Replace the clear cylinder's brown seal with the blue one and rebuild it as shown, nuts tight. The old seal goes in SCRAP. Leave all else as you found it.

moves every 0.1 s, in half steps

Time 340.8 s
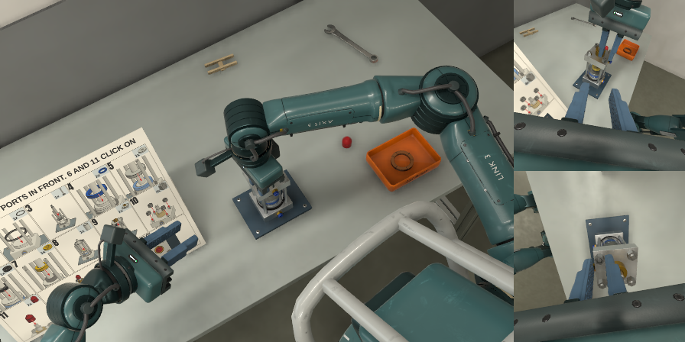C561 R479716358500600500433500575018e554666366 L450699330559547566575501433030e405682220

R500502500500380500500
R500500500502380499500
R499500498502380499500
R500500500502380499500
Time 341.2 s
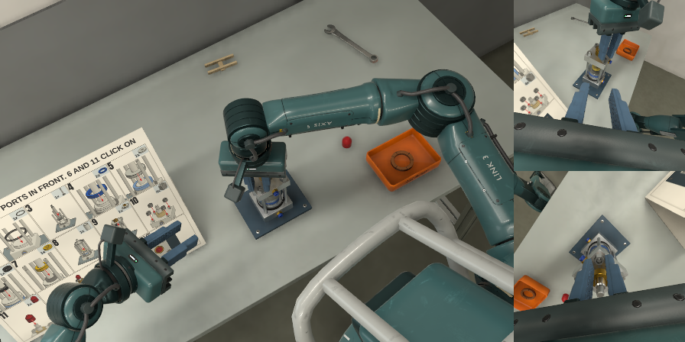C561 R479716358500600500400500498018e553668366 L450699330559547566575501433030e405682220

R500500500500382500500
R500500500500382500500e498504501
R500500500500380500500
R500502500502386499500
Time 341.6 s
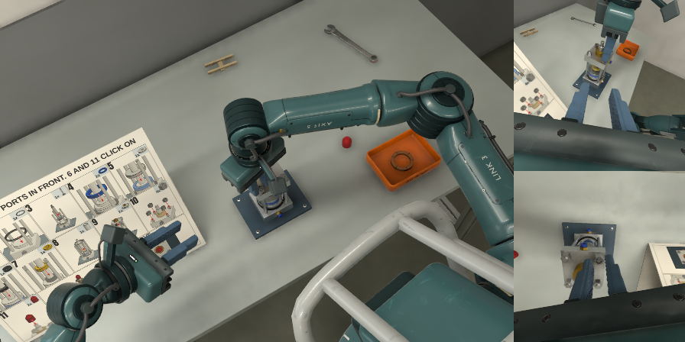C561 R479716358500600500428500431018e553670366 L450699330559547566575501433030e405682220

R500514500502420499500
R500522500500454500500
R500518500
R500508500500494500500
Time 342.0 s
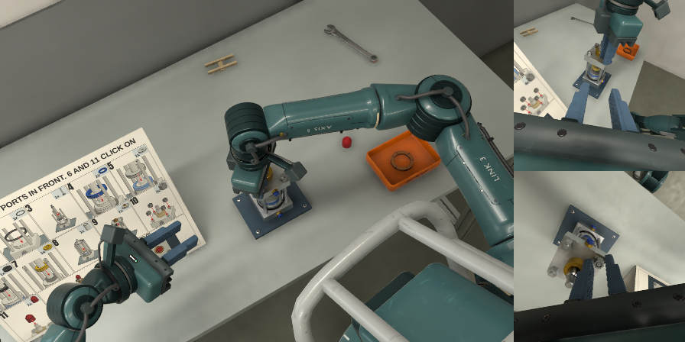C561 R479719358500600500471500404018e553672367 L450699330559547566575500433030e405682220

hold
hold
R500500500500502500482
hold
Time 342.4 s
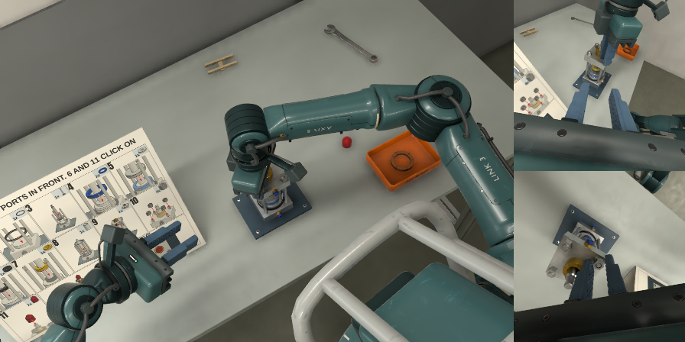C561 R479720358500600500472500404016e553672367 L450699330559547566575501433030e405682220

hold
hold
R499498498500508500500
R500500500498546501500
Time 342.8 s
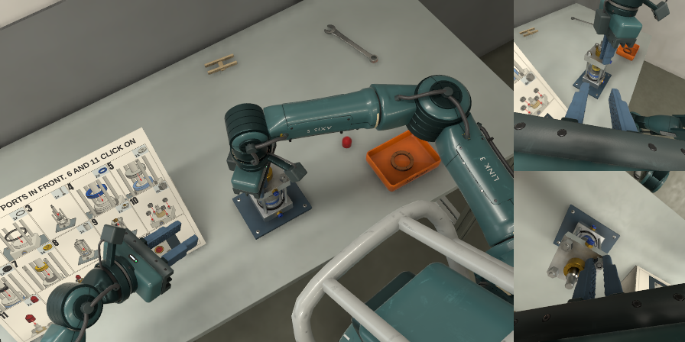C561 R479720358500600500469500405012e553672367 L450699330559547566575501433030e405682220

R500500500498588501500
R500500500500610500500
R500500500500618500500
R500500500498618501500
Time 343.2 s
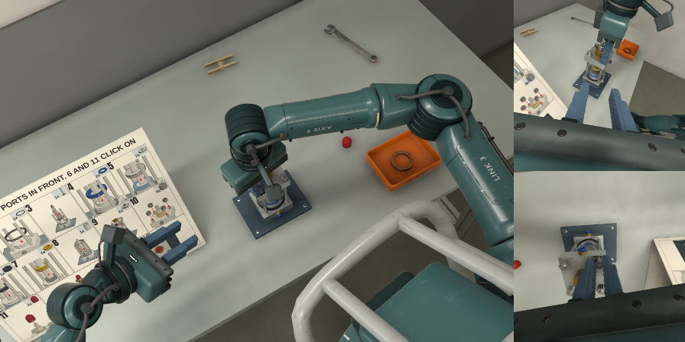C561 R479720358500600500415500448012e553672367 L450699330559547566575501433030e405682220

R500500500498618501500e504484499
R500500500498616501500
R500500500498616501500
R500500500498618501500
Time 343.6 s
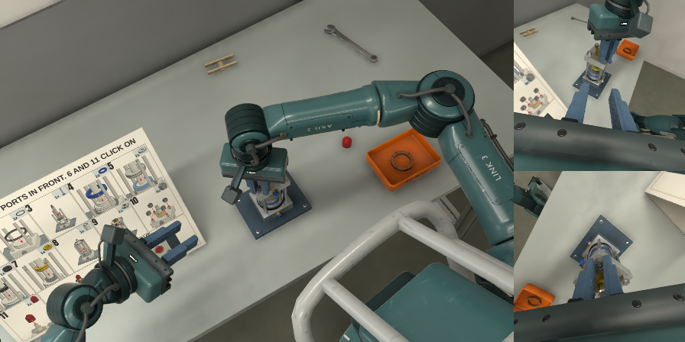C561 R479720358500600500404500528012e554669366 L450699330559547566575501433030e405682220

R500500500500618500500
R500500500500618500500
R500500500500616500500
R500500500498616501500
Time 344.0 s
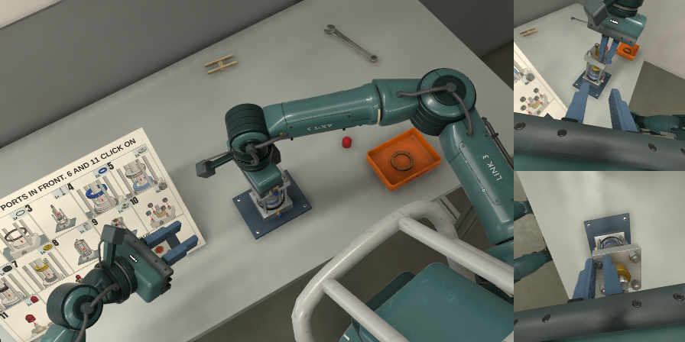C561 R479720358500600500448500585012e554667366 L450699330559547566575501433030e405682220

R500500500498618501500
R500500500500618500500
R500500500500616500500
R500500500500616500500
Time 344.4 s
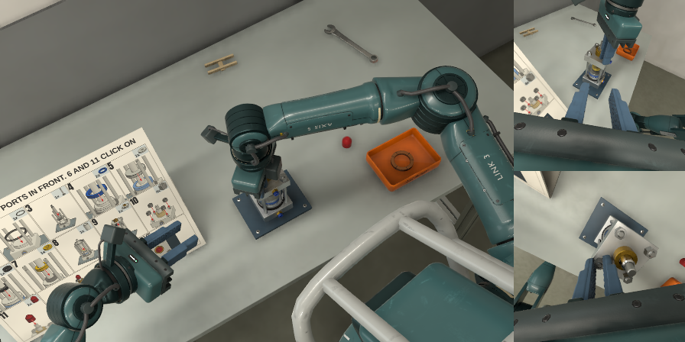C561 R479720358500600500539500592012e554665366 L450699330559547566575501433030e405682220

R500500500498616501500
R500498500498616501500e501482496
R500498500498618501500
R500498500500616500500
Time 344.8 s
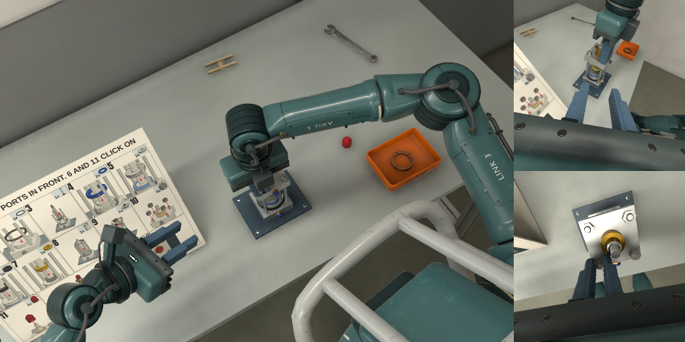C561 R479720358500600500590500543012e554662365 L450699330559547566575500433030e405682220

R500498500500616500500
R500498500498616501500
R500498500498616501500
R500498500498616501500
